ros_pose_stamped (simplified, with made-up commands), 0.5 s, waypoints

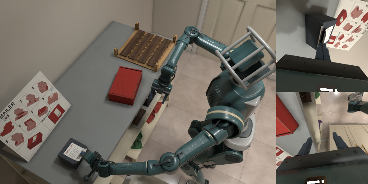R 424 73 131, 15 27 -95, -98 -5 -17, 70. L 672 530 96, 81 -30 -50, 51 -7 86, 0. Base. Camera 188 953 1365, 23 -57 -79, -93 -37 0
right_pose: {position: {x: 0.4241, y: 0.0731, z: 0.1308}, orientation: {x: -0.724, y: 0.671, z: 0.040, w: 0.152}}
right_gripper: {position: 0.0696}
left_pose: {position: {x: 0.6723, y: 0.5299, z: 0.0956}, orientation: {x: 0.684, y: 0.533, z: 0.261, w: 0.425}}
left_gripper: {position: 0.0002}
base: {forward: 0.0000, left: 0.0000, turn_left: 0.000}

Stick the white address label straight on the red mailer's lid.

right_pose: {position: {x: 0.3351, y: 0.0257, z: 0.1989}, orientation: {x: -0.724, y: 0.671, z: 0.040, w: 0.153}}
left_pose: {position: {x: 0.6731, y: 0.5284, z: 0.1649}, orientation: {x: 0.686, y: 0.533, z: 0.261, w: 0.422}}
left_gripper: {position: 0.0000}
base: {forward: 0.0001, left: -0.0001, turn_left: 0.000}
